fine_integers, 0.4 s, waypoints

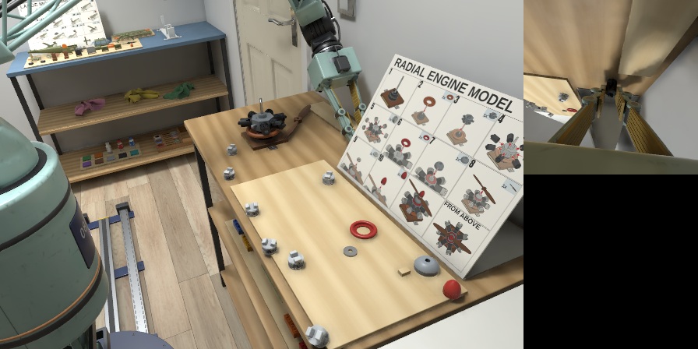R 849 71 840, -1 -70 -71, 100 -2 0, 25. Camera 292 -753 1353, 26 80 -53, 93 -36 -9
84859,7063,84005,17781,17511,-7350,2506

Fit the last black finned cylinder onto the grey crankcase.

83613,7485,86637,17063,18029,-7074,2347
